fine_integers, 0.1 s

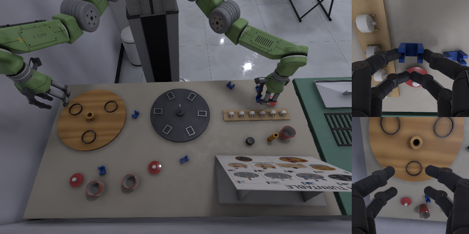R 434 -399 240, 0 0 -100, 0 100 0, 44, tips 18 -30 147, 18 30 146, -18 30 146, -18 -30 146. L 449 478 54, 5 0 -100, -97 22 -5, 28, tips 18 23 146, 18 -21 146, -18 -7 142, -18 7 142. Base. Camera 826 8 774, -43 4 -90, 15 99 -3
43427,-39897,24012,-1,-31395,26,4350,1842,-2982,14659,1842,2968,14638,-1842,2969,14638,-1842,-2964,14640,44941,47778,5403,-19352,24237,-492,2795,1843,2263,14618,1842,-2131,14593,-1842,-674,14150,-1842,670,14164,0,0,0

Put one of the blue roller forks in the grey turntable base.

43421,-39914,24007,-1,-31409,11,4356,1842,-3054,14713,1842,2946,14668,-1842,2946,14668,-1842,-2941,14670,45580,42998,6245,-16335,26517,-474,1290,1843,1209,14264,1842,-733,14143,-1842,-824,14199,-1842,736,14123,-2,-1,1
